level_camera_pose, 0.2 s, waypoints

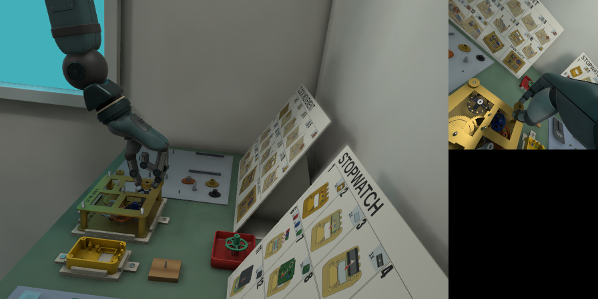R -119 323 688, 0 100 0, 99 0 -12, 8, tips 15 30 124, 15 62 125, 6 44 63. Base. Camera 1230, 3 33 94, 100 -10 0
R470581422500600500599500488008t500500500i500500500m500500500 B500500500

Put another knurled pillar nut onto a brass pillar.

R470582413500600500598500482000t500508498i501493498
